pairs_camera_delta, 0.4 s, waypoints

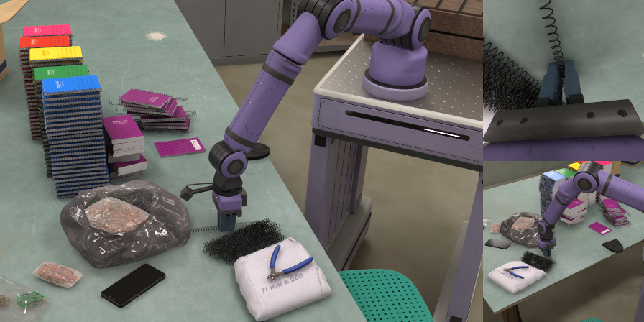R -38 159 1864, -3 87 50, -26 -49 83, 9. Camera 1074, 4 -87 -49

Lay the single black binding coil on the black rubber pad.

position x=+3 y=-12 z=-5 grip=-5
